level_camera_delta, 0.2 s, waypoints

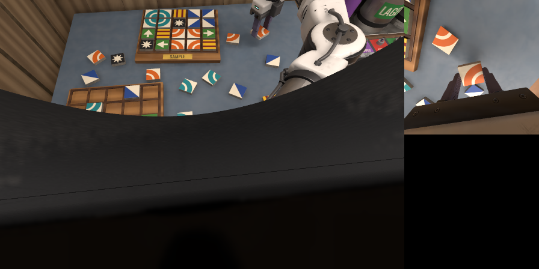R 214 504 647, 1 100 1, 77 -2 63, 49. Base. Head -6 66. Camera 578, 0 91 41, 100 0 0

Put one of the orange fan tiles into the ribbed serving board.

R457500464499489500490 B500500500 E500500
